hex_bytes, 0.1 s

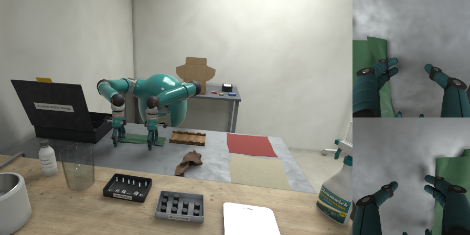R -301 586 1127, -2 99 -12, 16 12 98, 56, tips 0 -37 146, 12 36 146, -12 36 147. L -113 586 1103, -2 99 -12, -16 -12 -98, 56, tips 0 37 145, 12 -36 147, -12 -36 147. Base. Camera 621, 1 36 93, 100 -3 0

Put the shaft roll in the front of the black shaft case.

80A84A7CD7EC7FC7FC87380080080080080080080080080080A7B87D881281680086F800800800800800800800800800800800800
